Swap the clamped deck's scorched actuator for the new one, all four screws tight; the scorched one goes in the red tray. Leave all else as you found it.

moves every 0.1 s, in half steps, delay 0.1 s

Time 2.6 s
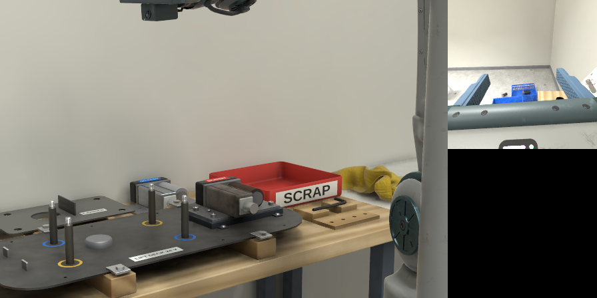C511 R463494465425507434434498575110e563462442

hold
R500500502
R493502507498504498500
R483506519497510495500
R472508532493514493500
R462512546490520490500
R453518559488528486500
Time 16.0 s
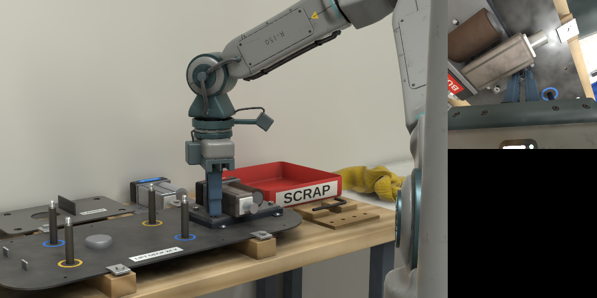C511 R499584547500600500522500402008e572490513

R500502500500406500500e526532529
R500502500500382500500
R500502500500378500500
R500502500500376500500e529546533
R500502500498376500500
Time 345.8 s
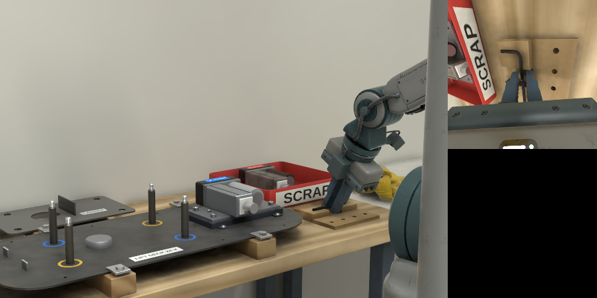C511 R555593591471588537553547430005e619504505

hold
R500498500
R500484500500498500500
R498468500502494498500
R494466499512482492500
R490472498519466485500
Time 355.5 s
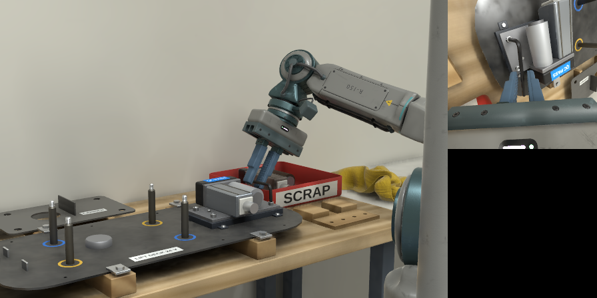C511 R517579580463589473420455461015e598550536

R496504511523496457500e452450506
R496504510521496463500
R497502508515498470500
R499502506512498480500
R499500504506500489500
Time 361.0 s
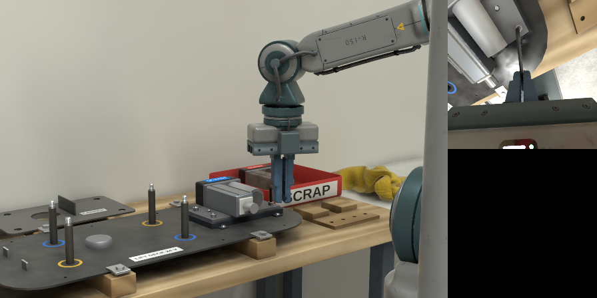C511 R528579549500600500598500521009e605500512

hold
R498500502
R496500513502500500500
R493500531504500501500
R487500553506498501500
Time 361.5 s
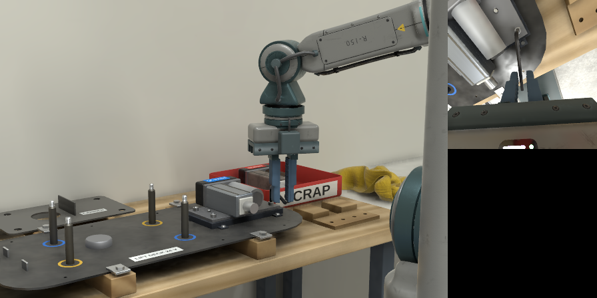C511 R528579550500600500598500520013e605501513

R485500566508498501500
R486500560508500501500
R491498543508500501500
R496500524
R499500508
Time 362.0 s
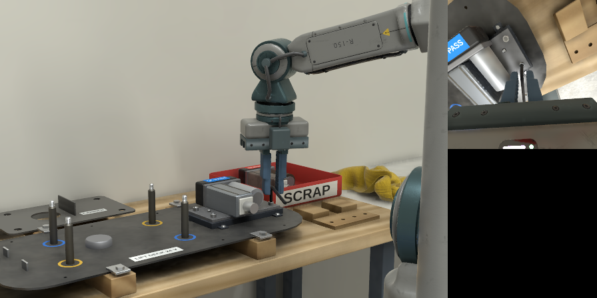C511 R525579564499600506598500521013e600504517

hold
hold
hold
R500500500500500500487
hold
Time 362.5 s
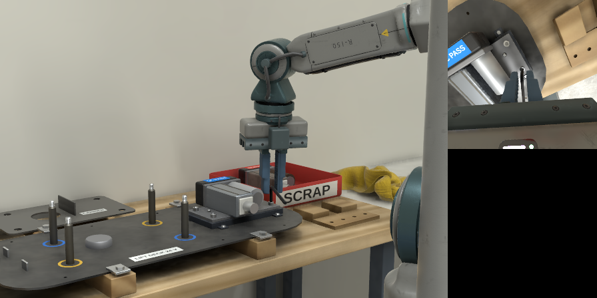C511 R525579565499600507598500521013e600504518

hold
hold
R500498500
R500494500e504504501
R500488500
R500486500
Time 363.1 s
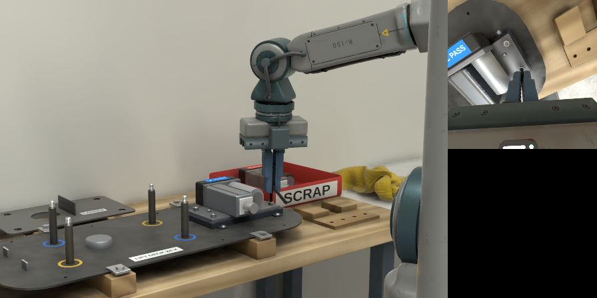C511 R525578565499600507598500521004e600504518

R498482500
R498472500500498500500
R494460499500492500500
R479448494498484500500
R457446489496478499500
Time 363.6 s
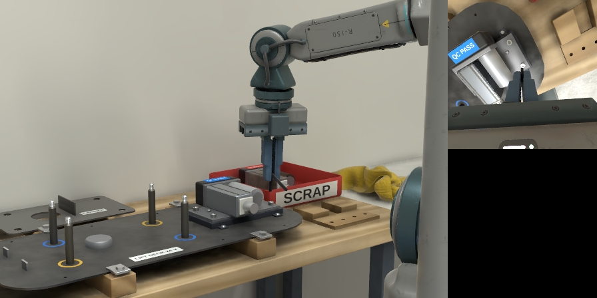C511 R524572565499600507597500523004e599502516

R426462481496474499500e449502524
R401482475494472499500e429512535
R391502473494472497500e416518539
R397516474494472497500
R422536481496472497500
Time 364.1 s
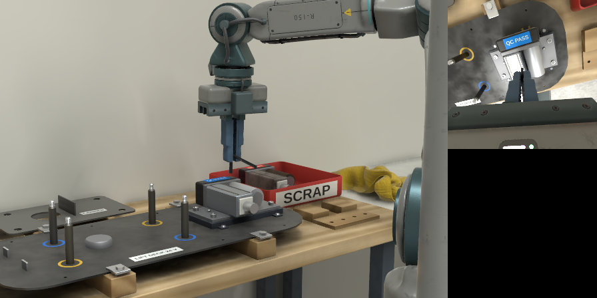C511 R504564560499600502589500545004e585503522

R447554487498476500500
R475556494500482502500
R490546496500488500500
R498526498500494500500
hold
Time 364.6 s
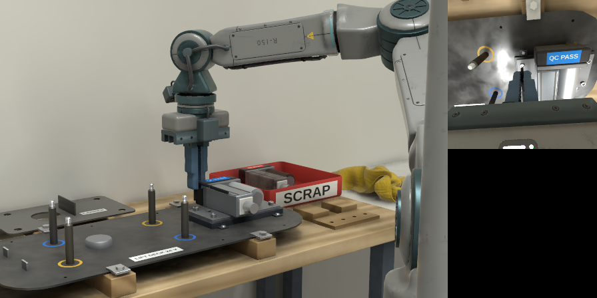C511 R491576557500600500579500561004e574510528

R502500500
hold
hold
R502500500
R502502502
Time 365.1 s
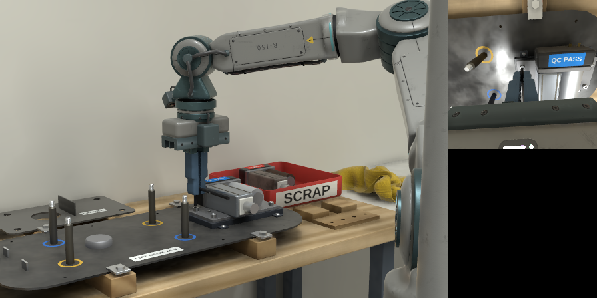C511 R491577557500600500578500562004e574510529

hold
R500504500
R500504498
R500504500
R500504500
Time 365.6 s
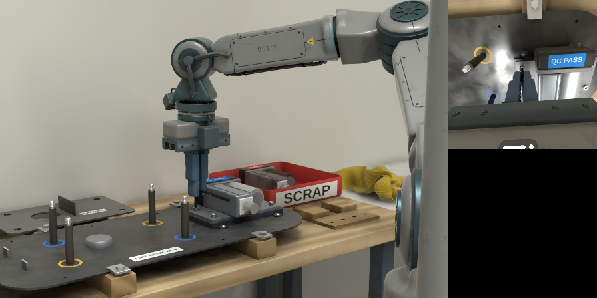C511 R492578557500600500578500562004e575511529

R500506500
hold
hold
R500500500500500500510
R500500500500500500509
